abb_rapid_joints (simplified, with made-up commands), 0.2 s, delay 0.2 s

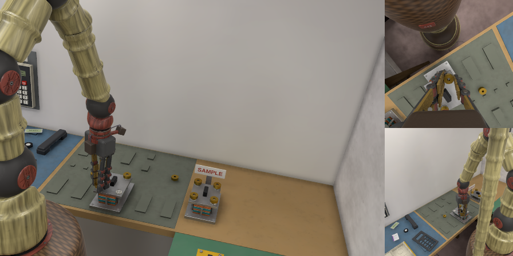R joints -8 -4 39 120 0 25 -163, 387 51 80, 0 0 -100, 15 99 0, 25. Torso joints 206. Base. Camera -430 -691 883, 78 41 -47, 52 -85 12
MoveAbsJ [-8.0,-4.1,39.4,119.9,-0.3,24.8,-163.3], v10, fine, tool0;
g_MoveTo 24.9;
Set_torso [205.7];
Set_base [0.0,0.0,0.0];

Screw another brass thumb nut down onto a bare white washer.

MoveAbsJ [-7.8,-4.2,39.4,119.9,0.1,25.1,-121.9], v10, fine, tool0;
g_MoveTo 15.4;
